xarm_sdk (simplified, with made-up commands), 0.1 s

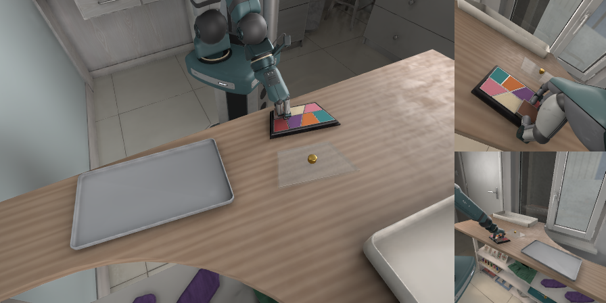R 232 382 22, -14 13 -98, 67 74 0, 17, tips 17 24 107, 17 68 108, 6 44 67. Base. Camera 735 601 530, -46 -42 -78, -58 81 -9
arm.set_servo_cartesian([232.0, 381.8, 21.7, 179.8, -11.4, 137.7])
arm.set_gripper_position(151)
arm.move_thumb(17.0, 23.9, 106.8)
arm.move_index(17.0, 68.4, 107.7)
arm.move_middle(6.3, 43.6, 67.0)
base.move(0.0, 0.0, 0.0)

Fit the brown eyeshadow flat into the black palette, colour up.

arm.set_servo_cartesian([232.0, 381.9, 17.6, 179.8, -11.4, 137.7])
arm.set_gripper_position(124)
arm.move_thumb(16.8, 25.5, 106.0)
arm.move_index(17.1, 65.3, 106.5)
arm.move_middle(6.3, 43.6, 66.8)
base.move(0.1, 0.0, 0.0)
